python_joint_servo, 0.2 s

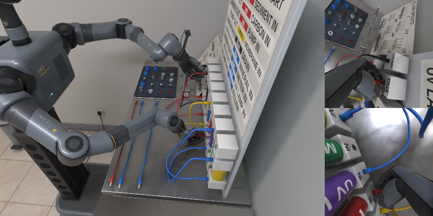R joints 53 32 -63 75 45 -48 -155, 753 -54 75, 83 48 -29, -22 -20 -96, 16, tips 16 32 123, 25 65 125, 6 66 124, -14 65 122. L joints 73 52 -67 93 50 -76 -158, 755 163 278, 87 -27 -40, 17 -60 78, 16, tips 17 -33 123, 25 -66 125, 6 -64 125, -14 -64 121. Torso joints 767. Base. Camera 662 -668 791, -10 74 -67, 99 10 -3
right.servo_j([0.925, 0.558, -1.092, 1.312, 0.777, -0.846, -2.706])
right.gripper.move(0.016)
right.move_thumb(0.016, 0.032, 0.123)
right.move_index(0.025, 0.065, 0.125)
right.move_middle(0.006, 0.066, 0.124)
right.move_ring(-0.014, 0.065, 0.122)
left.servo_j([1.267, 0.908, -1.177, 1.624, 0.880, -1.326, -2.760])
left.gripper.move(0.016)
left.move_thumb(0.017, -0.033, 0.123)
left.move_index(0.025, -0.066, 0.125)
left.move_middle(0.006, -0.064, 0.125)
left.move_ring(-0.014, -0.064, 0.121)
torso.move(0.767)
base.move(0.000, 0.000, 0.000)

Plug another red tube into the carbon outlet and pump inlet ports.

right.servo_j([0.924, 0.562, -1.092, 1.317, 0.779, -0.849, -2.706])
right.gripper.move(0.032)
right.move_thumb(0.017, 0.022, 0.124)
right.move_index(0.026, 0.071, 0.125)
right.move_middle(0.006, 0.071, 0.124)
right.move_ring(-0.014, 0.070, 0.121)
left.servo_j([1.265, 0.914, -1.175, 1.627, 0.883, -1.325, -2.764])
left.gripper.move(0.033)
left.move_thumb(0.017, -0.023, 0.124)
left.move_index(0.026, -0.071, 0.125)
left.move_middle(0.006, -0.073, 0.125)
left.move_ring(-0.015, -0.071, 0.121)
